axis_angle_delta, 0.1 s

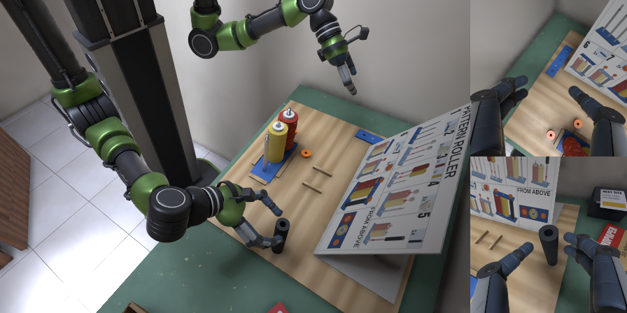R 599 -68 136, 68 49 -54, 58 -81 0, 47, tips 0 -33 145, 12 32 147, -12 32 147. L 470 384 211, 44 37 -82, 64 -77 0, 63, tips 0 41 145, 12 -40 146, -12 -40 146. Base. Camera 737 -282 687, -48 40 -78, 67 74 -4

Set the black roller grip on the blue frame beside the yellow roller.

right position: 0.9 0.6 -0.7; gripper: 3.6; thumb: 0.0 0.8 0.0; index: 0.0 -0.8 0.0; middle: 0.0 -0.9 0.0
left position: 0.0 0.0 0.0; thumb: 0.0 0.0 0.0; index: 0.0 -0.1 0.0; middle: 0.0 -0.1 0.0
base: 0.0 0.0 0.0
